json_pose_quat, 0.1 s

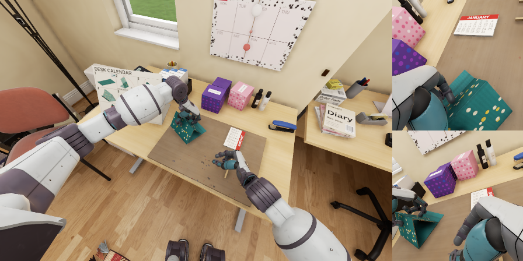R 470 -49 89, 23 79 -57, 91 -38 -16, 1, tips 21 42 154, 24 74 155, 9 54 93. L 675 139 65, -19 32 -93, -48 79 37, 35, tips 24 -20 139, 23 -97 140, 8 -54 93. Base. Head 8 55. Camera 176 10 720, 57 8 -82, 14 -99 0
{"right": {"position": [0.470, -0.049, 0.089], "rotation": [0.314, -0.758, -0.460, -0.341], "gripper": 0.001, "thumb": [0.021, 0.042, 0.154], "index": [0.024, 0.074, 0.155], "middle": [0.009, 0.054, 0.093]}, "left": {"position": [0.675, 0.139, 0.065], "rotation": [0.052, 0.265, -0.945, -0.183], "gripper": 0.035, "thumb": [0.024, -0.020, 0.139], "index": [0.023, -0.097, 0.140], "middle": [0.008, -0.054, 0.093]}, "base": [0.000, 0.000, 0.000], "head": [0.141, 0.953]}

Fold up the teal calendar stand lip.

{"right": {"thumb": [0.020, 0.042, 0.154], "index": [0.024, 0.075, 0.155]}, "left": {"position": [0.669, 0.135, 0.064], "rotation": [0.045, 0.206, -0.960, -0.186], "gripper": 0.032, "thumb": [0.023, -0.022, 0.138], "index": [0.024, -0.093, 0.139]}}
